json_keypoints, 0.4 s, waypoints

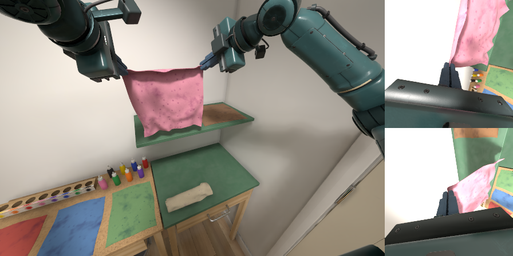R 551 -150 1430, 77 42 -47, -48 -9 -87, 2. L 506 83 1427, 87 -13 -48, -50 -8 -86, 2. Base. Head -12 30. Camera 118 -19 1461, 85 -18 -50, -21 -98 0
{"right": {"points": [458.5, -201.0, 1486.8, 556.5, -149.3, 1439.5, 545.9, -151.2, 1420.5]}, "left": {"points": [402.0, 98.8, 1484.8, 500.4, 82.1, 1417.4, 511.3, 83.9, 1436.2]}, "base": [0.0, 0.0, 0.000], "head": [-0.209, 0.525]}

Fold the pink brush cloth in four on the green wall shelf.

{"right": {"points": [458.0, -200.8, 1486.0, 555.6, -149.4, 1437.7, 545.9, -151.2, 1420.3]}, "left": {"points": [401.5, 98.9, 1484.5, 500.3, 82.4, 1417.7, 510.3, 84.1, 1434.9]}, "head": [-0.209, 0.526]}
